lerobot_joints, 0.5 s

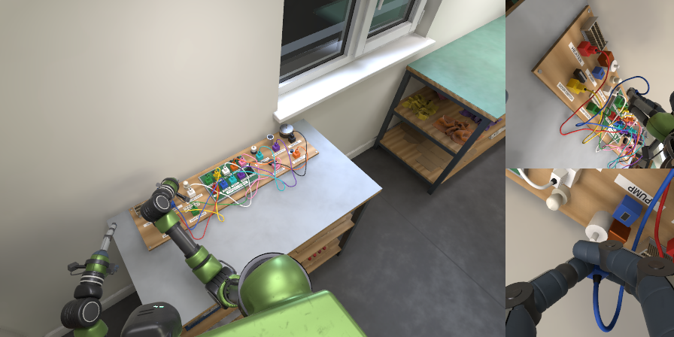R joints -13 25 100 129 78 65, 710 -196 957, 51 -15 -85, -46 79 -41, 0, tips 0 -3 143, 12 -4 141, -12 16 147. L joints -7 -2 136 38 -50 144, 564 69 1028, 69 -37 -62, 45 -47 76, 126, tips 0 75 145, 12 -74 147, -12 -74 147. Torso joints 537. Base. Camera -49 -93 1995, 51 -33 -79, -56 -83 -2
{"right_j1.pos": -13.2, "right_j2.pos": 24.5, "right_j3.pos": 100.2, "right_j4.pos": 129.0, "right_j5.pos": 77.5, "right_j6.pos": 65.3, "right_grip.pos": 0, "right_thumb_x.pos": 0.0, "right_thumb_y.pos": -3.3, "right_thumb_z.pos": 142.7, "right_index_x.pos": 11.5, "right_index_y.pos": -3.7, "right_index_z.pos": 141.4, "right_middle_x.pos": -11.5, "right_middle_y.pos": 16.5, "right_middle_z.pos": 146.6, "left_j1.pos": -7.2, "left_j2.pos": -1.8, "left_j3.pos": 135.9, "left_j4.pos": 38.3, "left_j5.pos": -50.0, "left_j6.pos": 144.4, "left_grip.pos": 100, "left_thumb_x.pos": 0.0, "left_thumb_y.pos": 75.5, "left_thumb_z.pos": 145.1, "left_index_x.pos": 11.5, "left_index_y.pos": -74.0, "left_index_z.pos": 146.6, "left_middle_x.pos": -11.5, "left_middle_y.pos": -74.5, "left_middle_z.pos": 146.6, "t1.pos": 537.0, "forward.pos": 0.0, "left.pos": 0.0, "turn_left.pos": 0.0}

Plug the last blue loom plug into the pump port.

{"right_j1.pos": -8.3, "right_j2.pos": 26.4, "right_j3.pos": 89.8, "right_j4.pos": 142.6, "right_j5.pos": 76.0, "right_j6.pos": 74.4, "right_grip.pos": 0, "right_thumb_x.pos": 0.0, "right_thumb_y.pos": 24.0, "right_thumb_z.pos": 124.2, "right_index_x.pos": 11.5, "right_index_y.pos": -20.5, "right_index_z.pos": 129.7, "right_middle_x.pos": -11.5, "right_middle_y.pos": -20.7, "right_middle_z.pos": 123.6, "left_j1.pos": -7.1, "left_j2.pos": -1.8, "left_j3.pos": 135.9, "left_j4.pos": 38.3, "left_j5.pos": -50.1, "left_j6.pos": 144.4, "left_grip.pos": 100, "left_thumb_x.pos": 0.0, "left_thumb_y.pos": 75.4, "left_thumb_z.pos": 145.2, "left_index_x.pos": 11.5, "left_index_y.pos": -73.9, "left_index_z.pos": 146.6, "left_middle_x.pos": -11.5, "left_middle_y.pos": -74.5, "left_middle_z.pos": 147.0, "t1.pos": 537.0, "forward.pos": 0.0, "left.pos": 0.0, "turn_left.pos": 0.0}
